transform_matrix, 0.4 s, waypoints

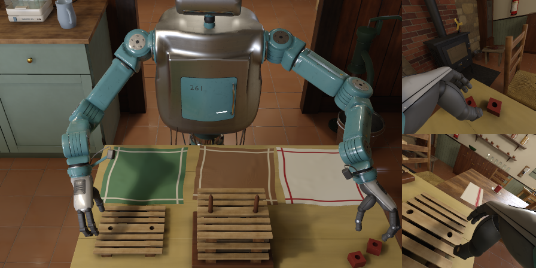R 641 -317 865, 1 22 -98, 100 -5 0, 68, tips 15 6 124, 21 89 125, 4 89 125. L 690 437 880, 44 -23 -87, -45 -89 1, 52, tips 15 -14 124, 21 -80 125, 4 -81 125. Base. Camera 1398 -27 1779, -78 0 -62, 0 100 0
right matrix: 0.054 0.998 0.008 0.641 0.975 -0.055 0.216 -0.317 0.217 -0.004 -0.976 0.865; gripper: 0.068; thumb: 0.015 0.006 0.124; index: 0.021 0.089 0.125; middle: 0.004 0.089 0.125
left matrix: 0.779 -0.450 0.437 0.690 -0.388 -0.893 -0.227 0.437 0.493 0.007 -0.870 0.880; gripper: 0.052; thumb: 0.015 -0.014 0.124; index: 0.021 -0.080 0.125; middle: 0.004 -0.081 0.125
base: 0.000 0.000 0.000

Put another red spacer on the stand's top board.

right matrix: 0.065 0.998 0.008 0.637 0.977 -0.066 0.204 -0.337 0.205 -0.005 -0.979 0.850; gripper: 0.069; thumb: 0.016 0.005 0.124
left matrix: 0.798 -0.386 0.462 0.694 -0.331 -0.922 -0.200 0.452 0.503 0.007 -0.864 0.831; thumb: 0.015 -0.013 0.124
